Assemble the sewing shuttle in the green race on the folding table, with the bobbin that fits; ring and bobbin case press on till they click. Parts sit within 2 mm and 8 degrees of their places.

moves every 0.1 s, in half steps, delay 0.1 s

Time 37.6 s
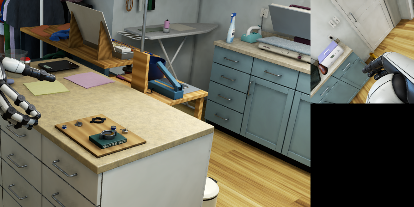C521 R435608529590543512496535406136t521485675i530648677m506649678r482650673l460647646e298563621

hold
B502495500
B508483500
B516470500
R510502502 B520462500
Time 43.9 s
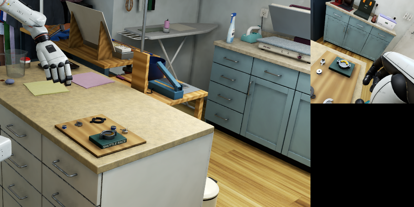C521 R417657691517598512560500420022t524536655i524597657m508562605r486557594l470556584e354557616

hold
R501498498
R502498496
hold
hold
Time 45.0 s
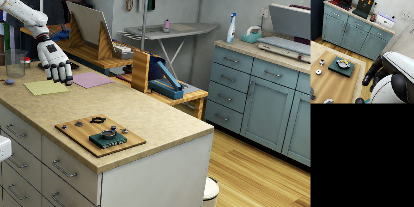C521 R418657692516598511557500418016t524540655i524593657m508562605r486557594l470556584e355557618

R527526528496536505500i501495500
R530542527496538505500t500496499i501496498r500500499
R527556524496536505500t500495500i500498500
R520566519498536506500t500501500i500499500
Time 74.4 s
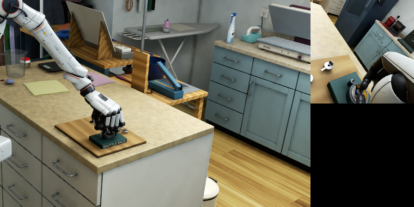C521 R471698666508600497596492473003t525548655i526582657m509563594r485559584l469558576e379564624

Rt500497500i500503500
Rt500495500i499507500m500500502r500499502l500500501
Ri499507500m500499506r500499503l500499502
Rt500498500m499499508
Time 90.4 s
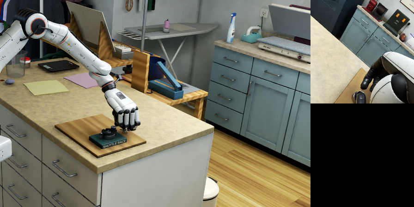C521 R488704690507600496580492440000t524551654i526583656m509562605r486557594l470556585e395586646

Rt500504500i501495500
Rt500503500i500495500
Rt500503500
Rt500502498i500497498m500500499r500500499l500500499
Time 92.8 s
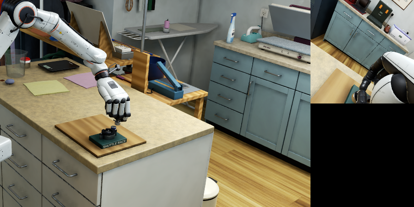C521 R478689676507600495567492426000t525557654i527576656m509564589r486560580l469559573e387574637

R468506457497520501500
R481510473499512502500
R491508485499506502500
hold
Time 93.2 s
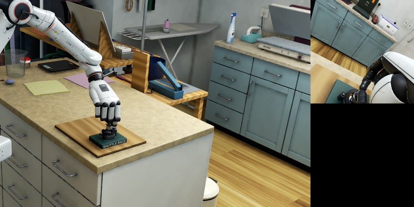C521 R471690666506600494556492417000t525557654i527576656m509564589r486560580l469559573e385571634

hold
hold
R499502497
R499506497499502502500
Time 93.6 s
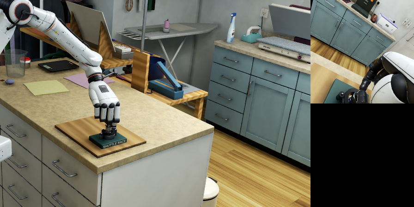C521 R471690666505600494555492417000t525557654i527576656m509564589r486560580l469559573e385571634

R501508498
R501508498500500500500
R499508497
R498508499
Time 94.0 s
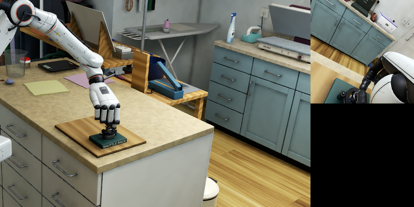C521 R471692665505600493554492416000t525557654i527576656m509564589r486560580l469559573e386572635

R498506499
R499506497
R497508497
R499508497
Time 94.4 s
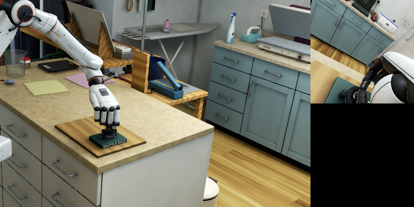C521 R471694665505600493555492417000t525557654i527576656m509564589r486560580l469559573e387573635

R498504499
hold
hold
R499504497
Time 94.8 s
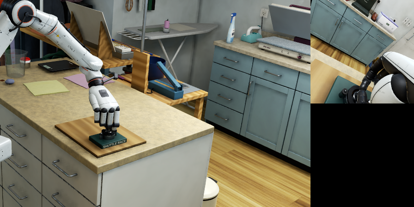C521 R471696665505600493555492417000t525557654i527576656m509564589r486560580l469559573e387573636

R499508497
R499514497
R499518497
R498522499
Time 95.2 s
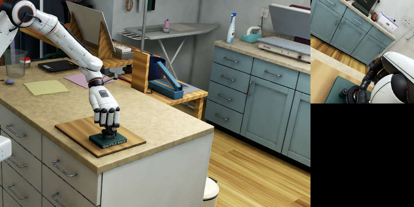C521 R471696665505600493554492417000t525557654i527576656m509564589r486560580l469559573e387574636

R499524497
hold
hold
R499514497
R499506497
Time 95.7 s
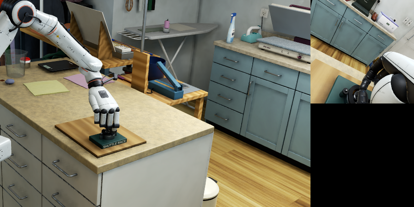C521 R471696665506600494554492417000t524557653i527576656m509564589r486560580l469559573e387574636

R499498497
R499492497
R499492497
hold
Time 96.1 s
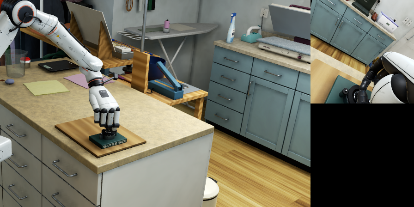C521 R471696666505600493555492417000t524557654i527576657m509564589r486560580l469559573e387574636

hold
Rt502511495i502490494
Rt500500499i500499500
Rt500499500i500501500
Rt500498500i500502500
Rt500498500i500503500
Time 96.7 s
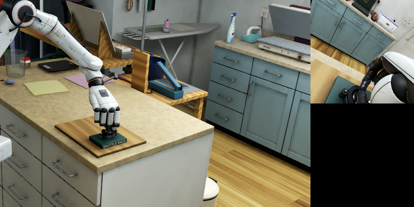C521 R471695665505600493555492417000t524556654i527576657m509564589r486560580l469559573e387573636

Rt500497500i499503500
Rt500494500i499506500m500498506r500500504l500499502
Rt500496500m500497510r500498505l501497508
Ri499504500m499498512r500496506l500499506
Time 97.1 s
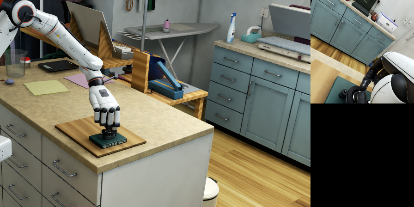C521 R471695665505600493554492417000t524552654i526580657m509564590r486560580l469559573e387573636

Rm499500509r500498508l500499503
Rm500500503l500500502
Rm500500503r500500506l501500502
Rm500500503l501500502
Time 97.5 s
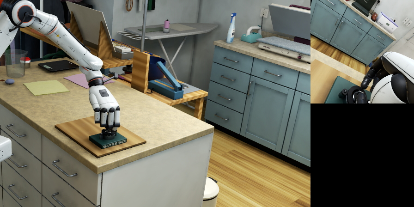C521 R471695665505600493554492417002t524550654i525584657m509561602r486557590l469557579e387573636

Rr500500503l500500502
Rm500501502l500500502
R499488497l500500502
R497472497l501499502
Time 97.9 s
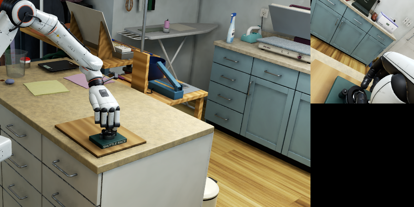C521 R471695665505600493555492417002t524550654i525584657m509561605r486557594l469557583e387573636

R495448496502500496500
R491426494504500491500
R479412489508500486500t500494500i499505499
R463408480513500479500t500489501i499510499
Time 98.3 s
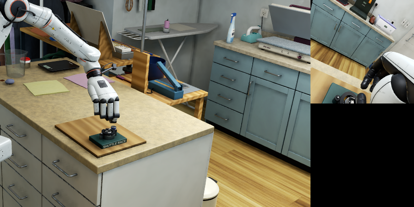C521 R470682665510599496554491416002t524550654i525584657m509562605r486557594l470556584e382569631

R446416469515500474500t499484502i498515499
R430432461514500471500t499486503i498513502
R424454458514502471500t499492501
R428474460516502472500
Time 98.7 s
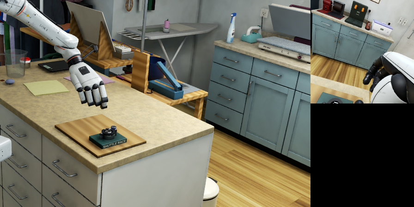C521 R458666658530595507553490416027t523533657i523601657m509562605r486557594l470556584e363557614

R439490464513500477500
R451498472509500484500
R470500484504502491500
R488500493502502496500
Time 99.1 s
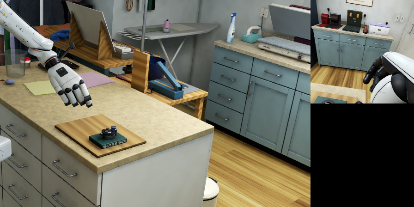C521 R447663652545588515551489414029t523531656i523602658m509562605r486557594l470556584e349554599

hold
hold
hold
R500500500
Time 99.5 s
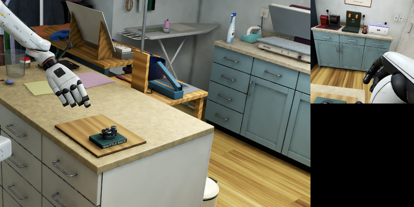C521 R446663651546588515550489414029t523531656i523602658m509562605r486557594l470556584e349554598

hold
R499500502
hold
hold
hold
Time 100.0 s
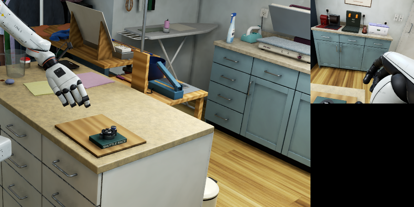C521 R446663652546588515550489414029t523531656i523602658m509562605r486557594l470556584e349554598

hold
hold
hold
hold
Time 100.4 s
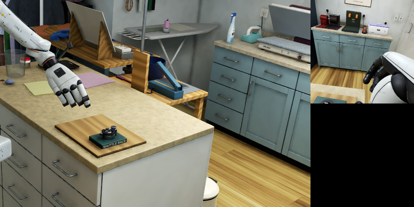C521 R446663652546588515550489414029t523531656i523602658m509562605r486557594l470556584e349554598

hold
hold
hold
hold
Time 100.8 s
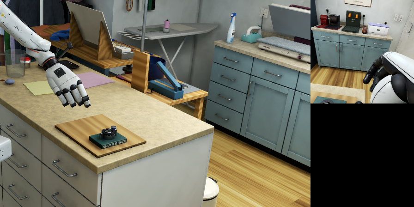C521 R446663652546588515550489414029t523531656i523602658m509562605r486557594l470556584e349554598

done
